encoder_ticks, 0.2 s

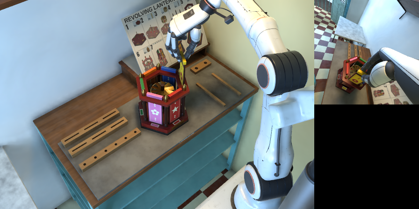R joints 28 12 81 6 104 -122, 574 -115 348, 0 3 -100, 51 86 3, 6, tips 21 52 177, 34 79 179, 8 80 178, -14 58 84, -29 54 77. Torso joints 483. Base. Camera -92 539 1129, 52 -41 -75, -64 -77 -2
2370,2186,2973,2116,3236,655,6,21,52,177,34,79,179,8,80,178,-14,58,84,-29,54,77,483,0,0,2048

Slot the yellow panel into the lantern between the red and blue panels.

2372,2186,3036,2152,3169,644,0,23,75,168,31,68,175,8,70,173,-14,58,83,-28,54,78,483,0,0,2048
